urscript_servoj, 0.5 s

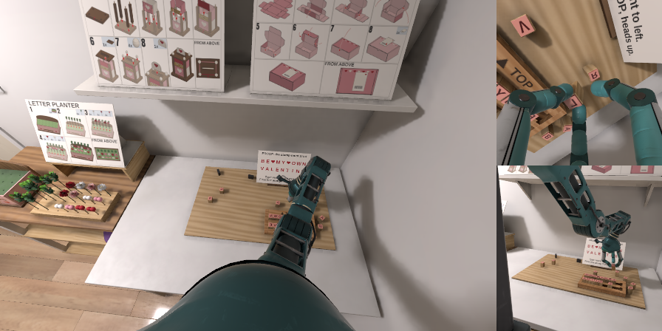R joints 23 38 59 19 -111 38, 570 -185 102, 26 -20 -94, 48 -82 31, 25, tips 0 -18 152, 22 13 152, -17 10 153. Torso joints 734. Base. Camera 107 7 844, 64 6 -76, 9 -100 0
servoj([0.4042, 0.6672, 1.0366, 0.3347, -1.9431, 0.6636])
rq_move(212)
set_thumb([0.000, -0.018, 0.152])
set_index([0.022, 0.013, 0.152])
set_middle([-0.017, 0.010, 0.153])
set_torso([0.734])
set_base([0.000, 0.000, 0.0000])

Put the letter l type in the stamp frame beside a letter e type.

servoj([0.6164, 0.5311, 1.3085, 0.6955, -1.8512, 1.5766])
rq_move(238)
set_thumb([0.000, -0.012, 0.150])
set_middle([-0.010, 0.006, 0.150])
set_base([0.000, 0.000, -0.0001])
